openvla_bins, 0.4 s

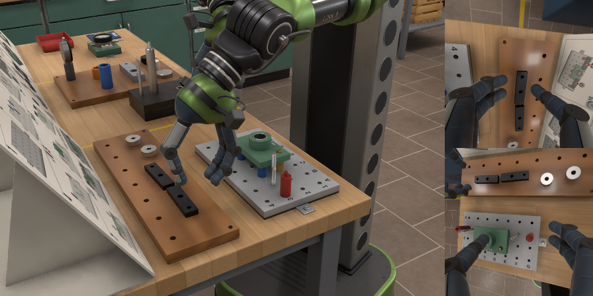R -9 -105 888, -14 98 11, -59 -17 79, 88, tips 0 -53 145, 12 52 147, -12 52 147. L -37 39 729, -13 92 37, -88 7 -47, 34, tips 0 26 146, 12 -25 146, -12 -25 147. Base. Camera 468, -3 -88 -48

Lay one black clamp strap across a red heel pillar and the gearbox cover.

80 107 167 138 130 156 180 128 128 128 128 128 128 128 128 128 113 134 141 143 138 109 70 128 128 128 128 128 128 128 128 128 128 128 128
